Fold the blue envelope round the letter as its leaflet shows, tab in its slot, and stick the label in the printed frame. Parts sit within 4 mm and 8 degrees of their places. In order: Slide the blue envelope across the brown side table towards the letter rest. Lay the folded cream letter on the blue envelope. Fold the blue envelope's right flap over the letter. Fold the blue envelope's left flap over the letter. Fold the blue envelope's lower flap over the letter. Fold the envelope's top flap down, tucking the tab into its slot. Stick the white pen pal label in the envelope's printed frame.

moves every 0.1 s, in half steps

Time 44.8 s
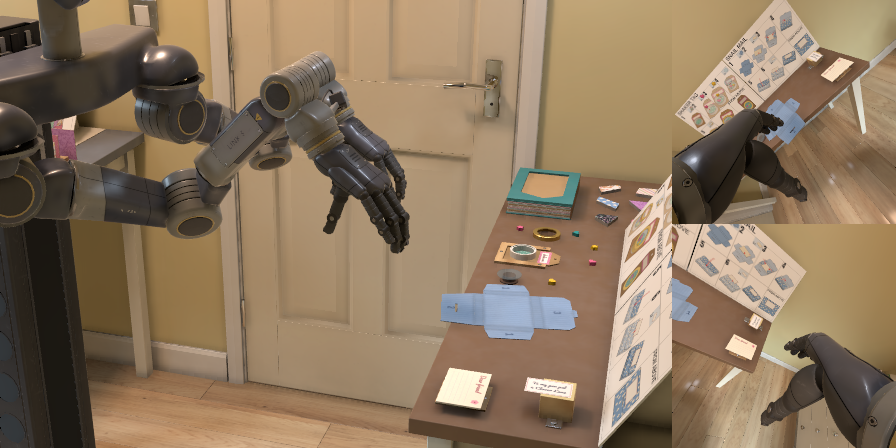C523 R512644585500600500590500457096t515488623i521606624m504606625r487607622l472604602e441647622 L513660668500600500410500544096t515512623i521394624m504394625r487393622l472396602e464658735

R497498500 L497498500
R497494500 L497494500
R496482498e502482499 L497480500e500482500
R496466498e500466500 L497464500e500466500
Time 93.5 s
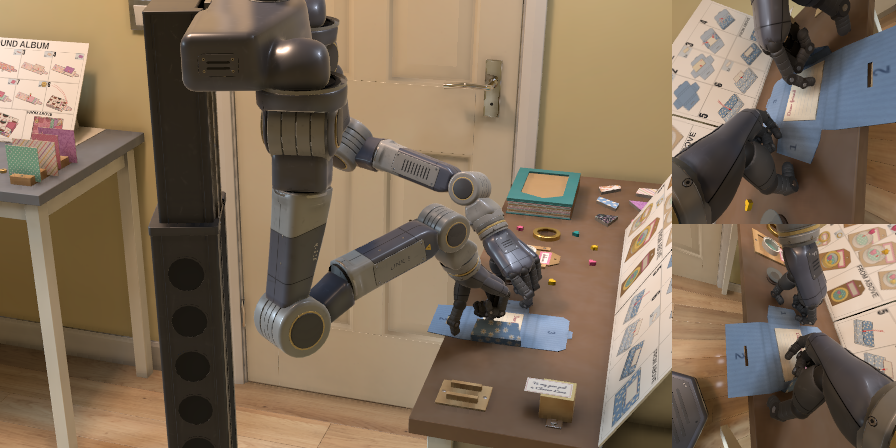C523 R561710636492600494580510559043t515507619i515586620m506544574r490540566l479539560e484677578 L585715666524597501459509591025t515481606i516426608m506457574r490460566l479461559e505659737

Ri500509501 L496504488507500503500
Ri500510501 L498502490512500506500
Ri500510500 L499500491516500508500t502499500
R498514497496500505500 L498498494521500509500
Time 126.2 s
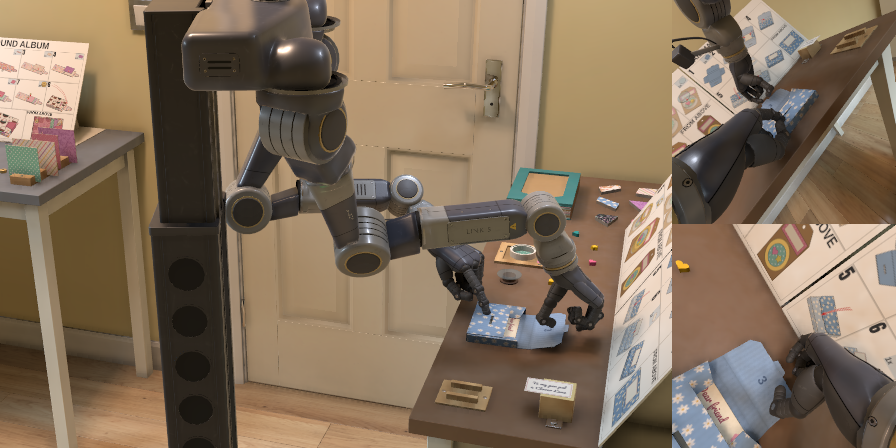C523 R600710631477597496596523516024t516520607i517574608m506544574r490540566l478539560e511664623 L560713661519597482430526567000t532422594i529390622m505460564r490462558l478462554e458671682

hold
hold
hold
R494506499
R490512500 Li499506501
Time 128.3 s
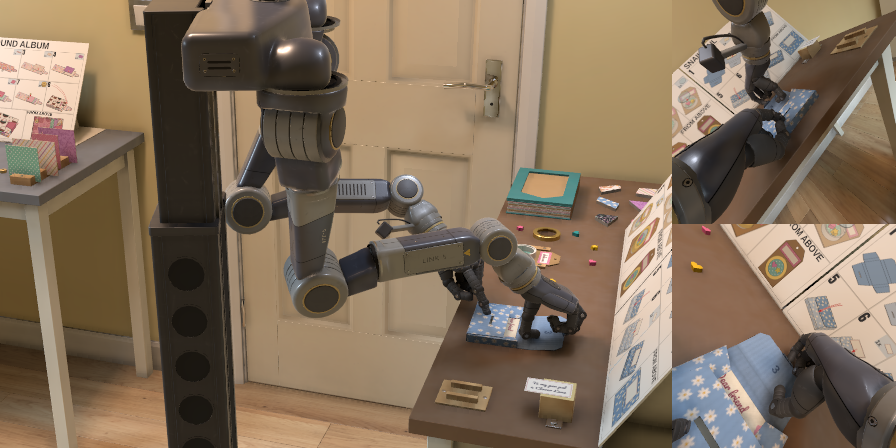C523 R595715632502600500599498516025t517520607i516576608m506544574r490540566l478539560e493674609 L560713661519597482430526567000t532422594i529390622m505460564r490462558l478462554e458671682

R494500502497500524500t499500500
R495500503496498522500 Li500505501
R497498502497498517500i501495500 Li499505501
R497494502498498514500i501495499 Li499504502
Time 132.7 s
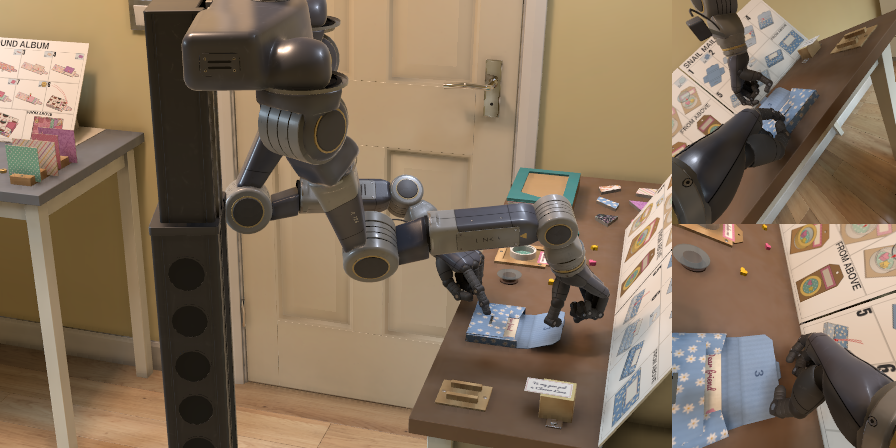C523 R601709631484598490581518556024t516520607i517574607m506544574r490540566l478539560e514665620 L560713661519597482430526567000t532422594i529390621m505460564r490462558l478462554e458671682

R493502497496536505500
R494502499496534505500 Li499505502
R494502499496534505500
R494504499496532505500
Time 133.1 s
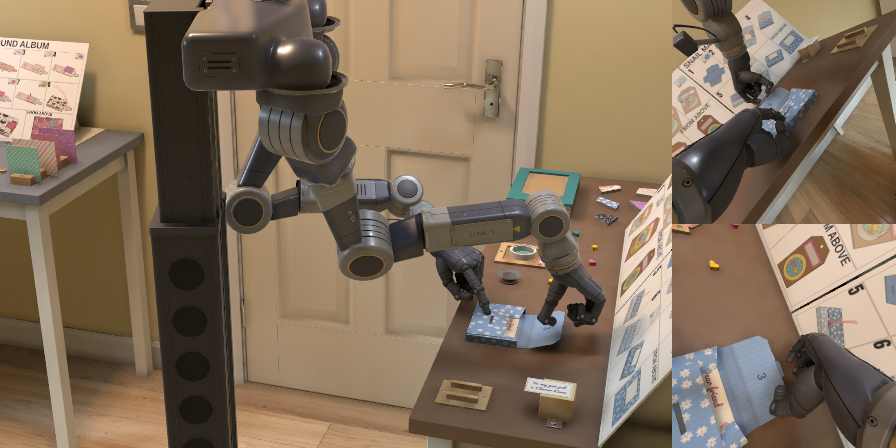C523 R600709631478597493592523532024t516520607i517574607m506544574r490540566l478539560e512665621 L560713661519597482430526567000t532422594i529390621m505460564r490462558l478462554e458671682

R492512499498528504500e491498511
R493518500500524500500 Li499506502
R491518501499516498500
R488514501499510498500
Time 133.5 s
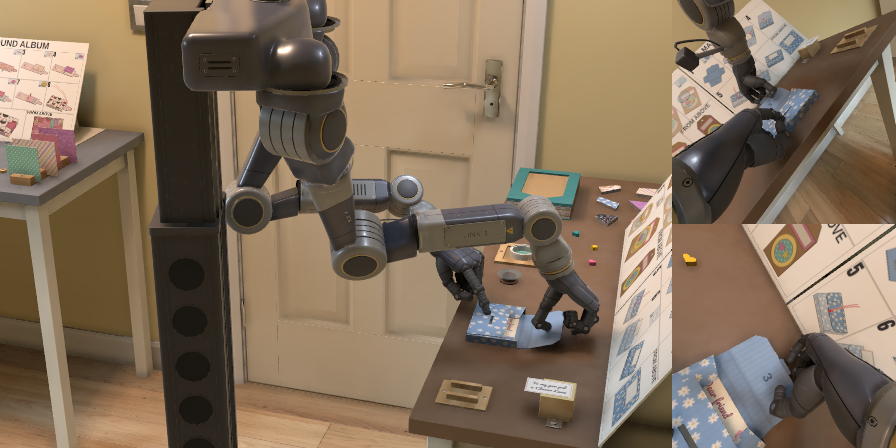C523 R598713631477597495596524517024t516520607i517574607m506544574r490540566l478539560e509665622 L560713661519597482430526567000t532422594i529390621m505460564r490462558l478462554e458671682

R485510503502506496500
R487506502501502492500
R491504501502500486500
R493504500503500480500
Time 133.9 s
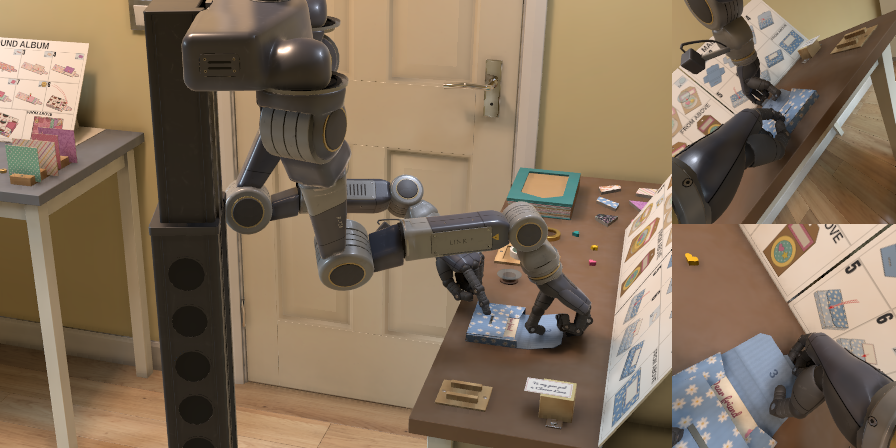C523 R596714632485599497598515515024t516520607i517574607m506544574r490540566l478539560e504668619 L560713661519597482430526567000t532422594i529390621m505460564r490462558l478462554e458671682

R494506499504500478500
R497506500503500476500
R497504500503500476500
R496502501504500478500
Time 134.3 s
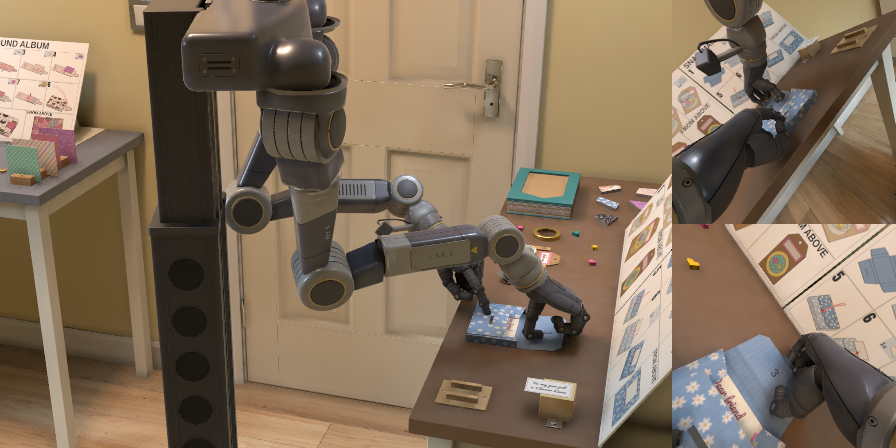C523 R596715632503600500599497515024t516520606i517574608m506544574r490540566l478539560e495673611 L560713661519597482430526567000t532422594i529390621m505460564r490462558l478462554e458671682

R493502500503500483500
R491498501504500488500
R491498501500500497500
R490500502497500507500t501498501i500499500
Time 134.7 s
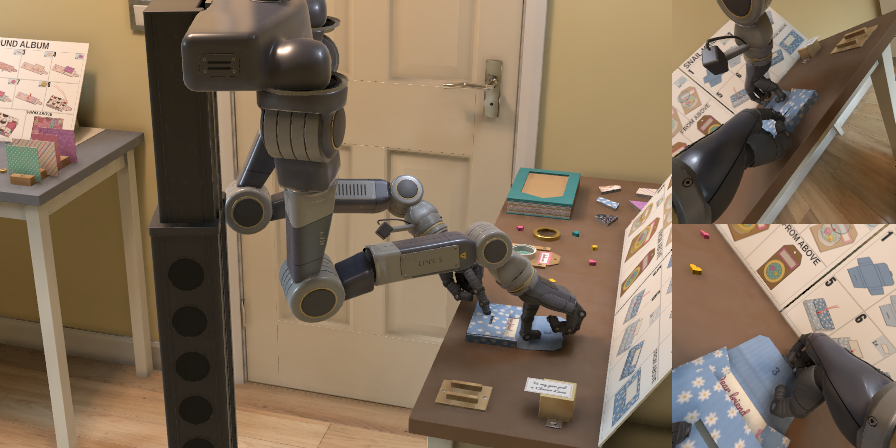C523 R595715632508600501598492515025t516520606i516576608m506544574r490540566l478539560e491675605 L560713661519597482430526567000t532422594i529390621m505460564r490462558l478462554e458671682

R491498504498500514500i500498500
R491498504498498518500
R492500503498498521500t500500499i501495499 Li500505502
R492502503497500524500e528482546
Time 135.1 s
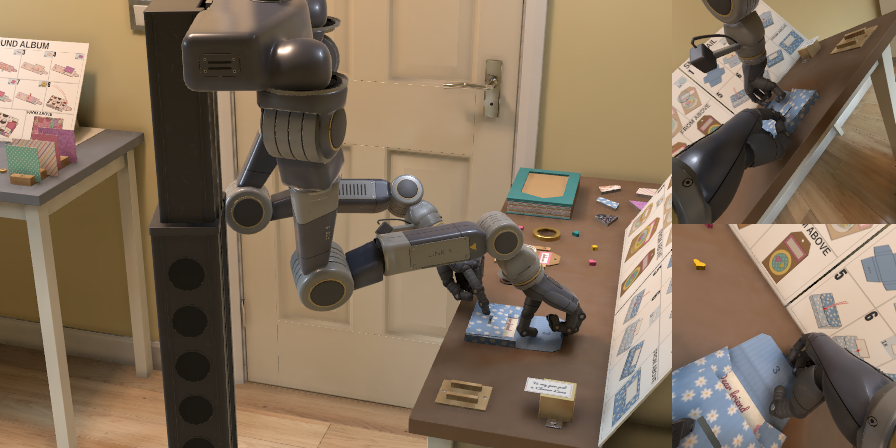C523 R594715632497600499599503515027t517519607i516578609m506544574r490540566l478539560e495673611 L560713661519597482430526567000t532422594i529391622m505460564r490462558l478462554e458671682

R493500505497500520500i501493498
R493500505496498515500i501492498 Li499504501
R492502503498498511500
Ri501491497 Li498502501
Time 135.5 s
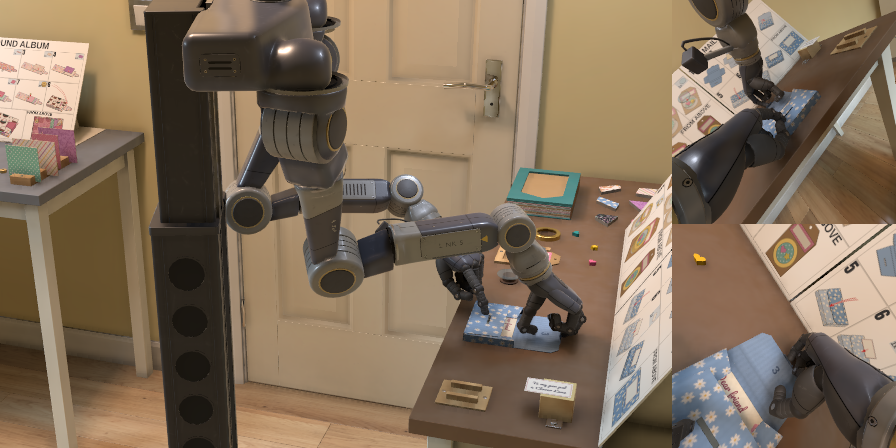C523 R593714632486599498598515514026t517519606i516578608m506544574r490540566l478539560e499670617 L560713661519597482430526567000t532422594i530393622m505460564r490462558l478462554e458671682

Ri502490497 Li498502501
hold
Ri502490497 Li498501501
Ri502490497 Li497500500
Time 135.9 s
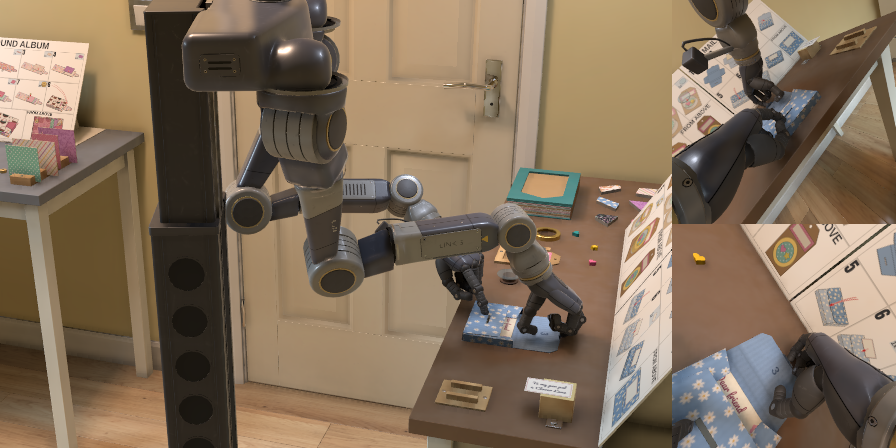C523 R593714632485599497598515514026t517519606i516576608m506544574r490540566l478539560e499670617 L560713661519597482430526567000t532422594i530393622m505460564r490462558l478462554e458671682

Ri502489497
Li497499500
hold
hold
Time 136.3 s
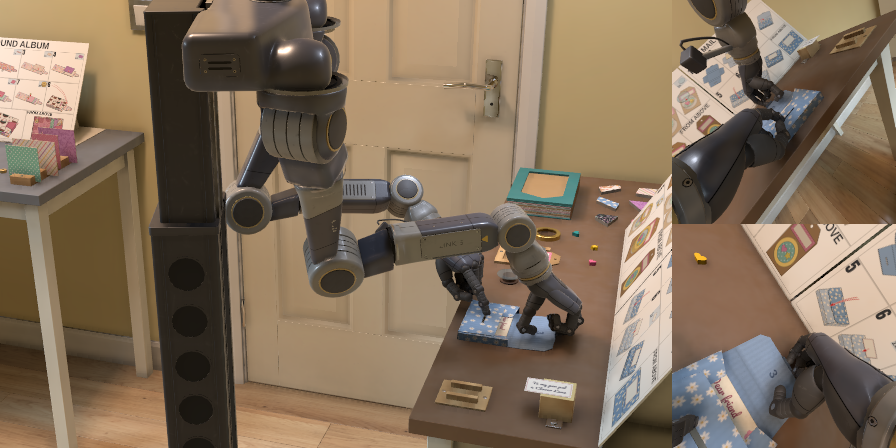C523 R593715632485599497598515515023t517519606i517571606m506544574r490540566l478539560e499670617 L560713661518597482430526567000t532422594i528390621m505460564r490462558l478462554e458671682

R498496501501496502500i501496499
R502494499500492500500 Li499501500
R504492495499488498500i500498500
R507492493498484497500 Li500501501
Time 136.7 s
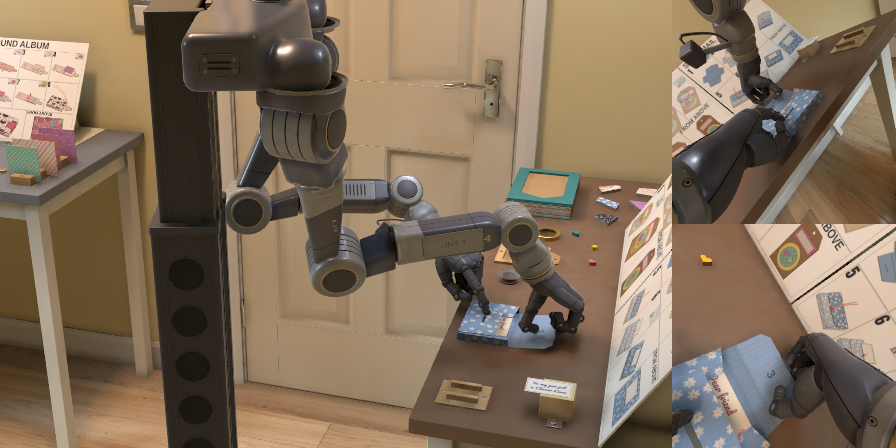C523 R594713632486599496597515521022t517519606i517568606m506544574r490540566l478539560e500670617 L559713661518597482430525567000t532422594i528389621m505460564r490462558l478462554e458671682

R506494491497478492500i499501501
R503496490495472489500i499504501
R502496489494470487500i499505501 Li500502501
R501498492496470488500 Li500501500
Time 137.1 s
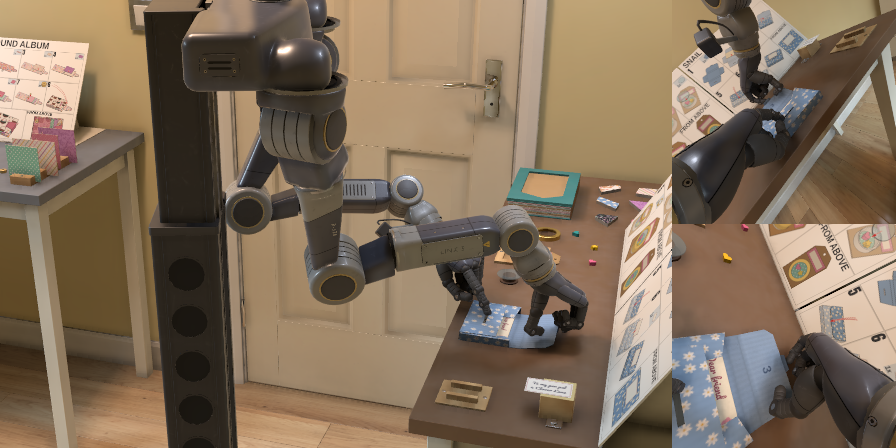C523 R595713630495599490591508540024t517519606i517572607m506544574r490540566l478539560e500672613 L560713661518597483430525567000t532422594i528388621m505460564r490462558l478462554e458671682

R501500492496472488500
R500498490495472486500i500501500 Li500502500
R500498490495472486500 Li500504501
R500500490496472488500 Li500506502
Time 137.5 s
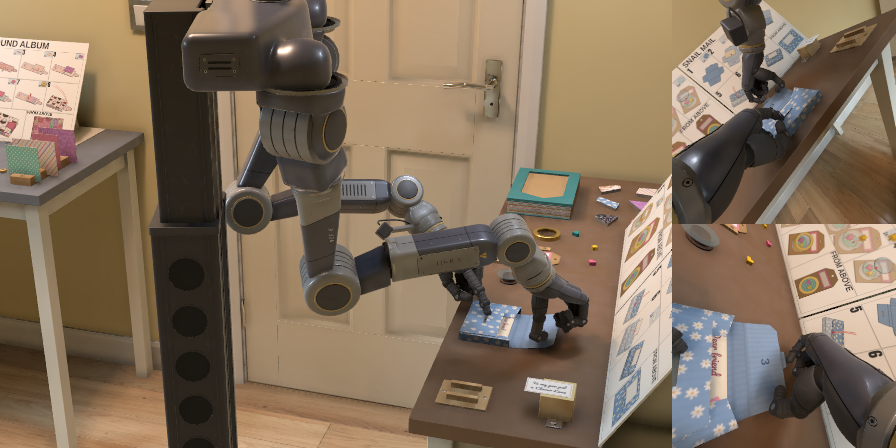C523 R596712628508599487581501559024t517519606i516574607m506544574r490540566l478539560e498674608 L560713661518597483430525567000t532422594i528388620m505460564r490462558l478462554e458671682

R500506493495480486500
R499514496497490485500
R499516498498496487500 Li500506502
R499512498498498490500t501500500 L497502500
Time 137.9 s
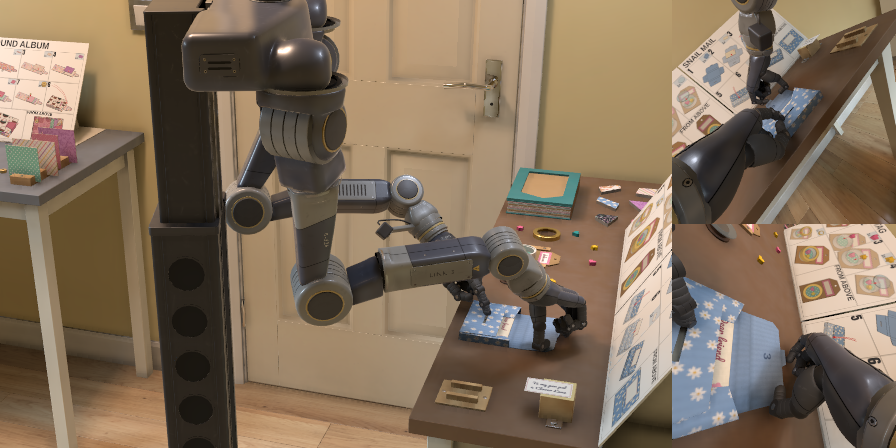C523 R597715627519597485576495565024t517520606i517574607m506544574r490540566l478539560e495676603 L560713661518597483430525567000t532422594i529389621m505460564r490462558l478462554e458671682

R498506501t501500501 L498498501500502500500
R498504501500500497500 L497492502500504500500
Rt500500501 L492488506501504502500i500505502
L487488509504504502500
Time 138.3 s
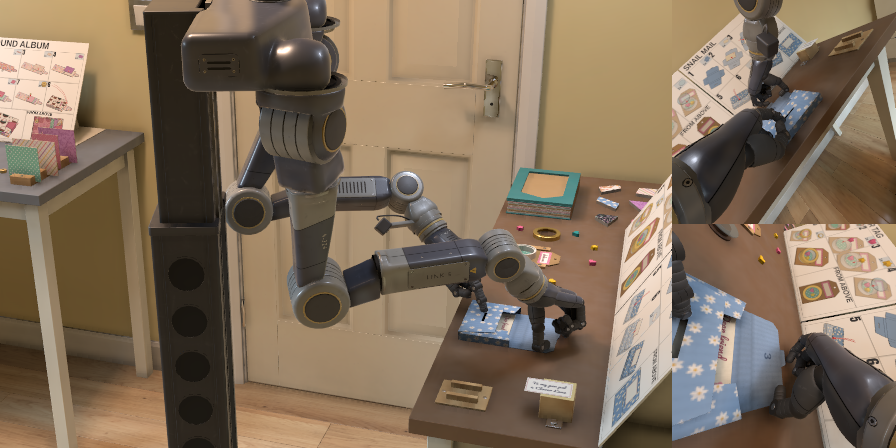C523 R597715627521597485575494566024t516520606i517574607m506544574r490540566l478539560e493676601 L559711662518597482431525568000t532422594i529393622m505460564r490462558l478462554e458672683

Rt500500501 L481494508503504500500
L480500507i500501501
L490508502
L500514500i500501500
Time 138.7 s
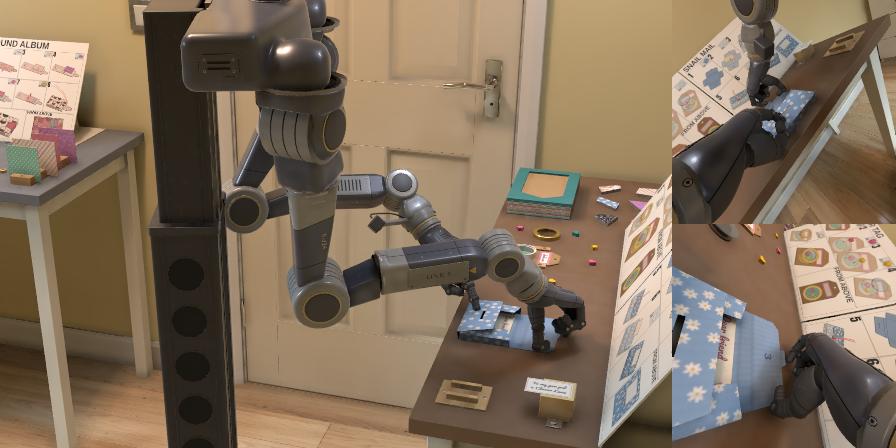C523 R597715627521597485575494566024t516520606i517574607m506544574r490540566l478539560e493676601 L556711663518597483432525569000t532422594i529392622m505460564r490462558l478462554e456671682

L502514499i500501500
Rt501500501 L502510499
L502510499
Li500502501
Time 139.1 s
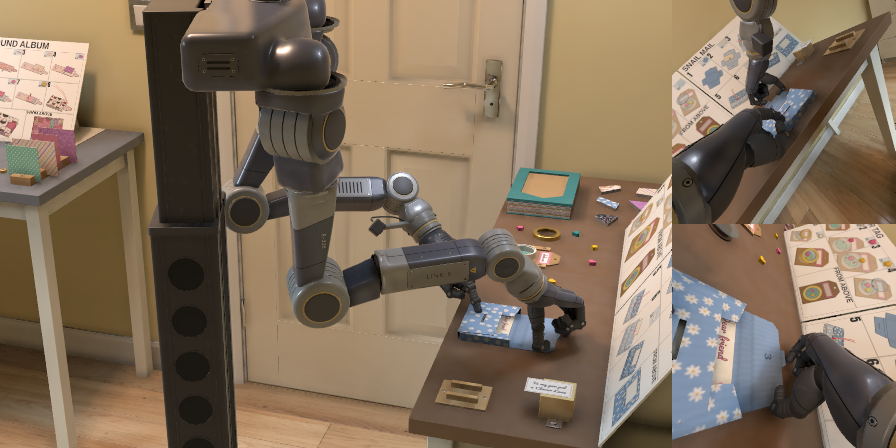C523 R597715627521597485575494566024t516520606i517574607m506544574r490540566l478539560e494676601 L557713663518597482432526569000t532422594i529390621m505460564r490462558l478462554e457671682

L499508498
hold
hold
L499506498502500503500
R500506500500498500500 Li500504501
